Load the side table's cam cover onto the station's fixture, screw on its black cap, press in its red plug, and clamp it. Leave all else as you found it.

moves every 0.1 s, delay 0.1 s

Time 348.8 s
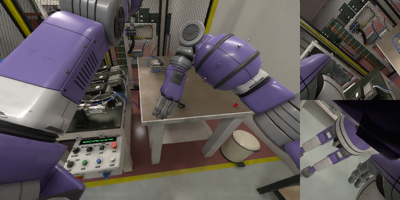C539 R509562319470593522474514405071t515504624i521590625m504590626r488590621e565538280 L470506416473594522521528406090t515507624i521404627m505399625r487399622e469499317 E526539

R538516502495538494500e527529481 Le500502501
R541517501495542495500e529531477
R543517499494545496500e529531473 Le499502501
R546517496493548497500e528530469
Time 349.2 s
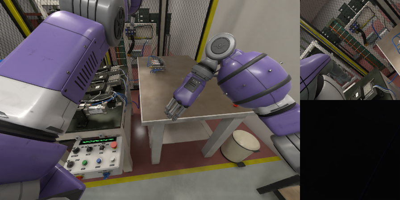C539 R526569320492596527426512434071t515504624i521590625m504590626r488590621e577551273 L470506416473594522521528406090t515507624i521404627m505399625r487399622e469499317 E526539

R548517494492550498500e527530466
R550517491493552498500e526528462 Le500500500
R551516488493553499500e524525459
R551514485494554501500e523523457
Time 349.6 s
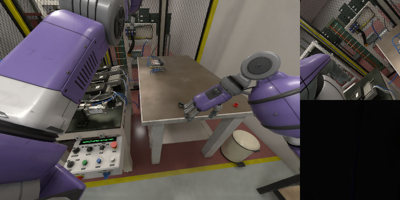C539 R547577317511598515401511500071t515504624i521590625m504590626r488590621e588563259 L470506416473594522521528406090t515507624i521404627m505399625r487399622e469499317 E526539

R550511484495554502500e521519455 Le500502501
R550509482497554502500e519515454
R547505481499551503500e517511455 Le500502501
R545501480501549503500e515507455
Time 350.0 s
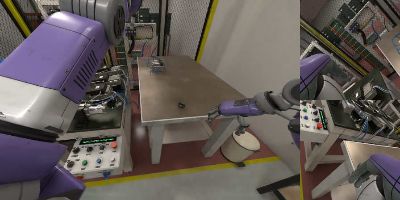C539 R569581309513599499429510570071t515504624i521590625m504590626r488590621e597572240 L470506416473594522521528406090t515507624i521404627m505399625r487399622e469499317 E526539

R543498479503546503500 Le499503501
R540494480506542502500
R535493481507538502500e509498461
R529489483509533502500e508494466
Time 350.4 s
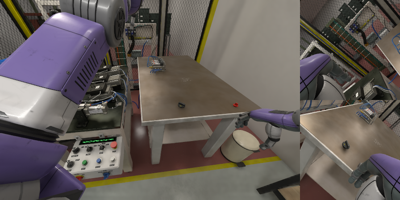C539 R586580300507600499486502599071t515504624i521590625m504590626r488590621e603574221 L470506416473594522521528406090t515507624i521404627m505399625r487399622e469499317 E526539

R525488485509529501500e507493470 Le500501500
R522487486509525501500e505493474
R518488488509520501500e504493478 Le499503501
R513488490508516500500e503493482
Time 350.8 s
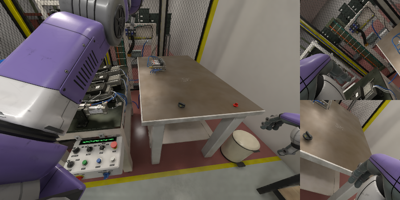C539 R597575294506599510527489596071t515504624i521590625m504590626r488590621e606572208 L470506416473594522521528406090t515507624i521404627m505399625r487399622e469499317 E526539

R509490493506512500500e503494487 Le500502501
R507492495505508500500e502495491
R504496497503505500500e501497494 Le500503501
hold
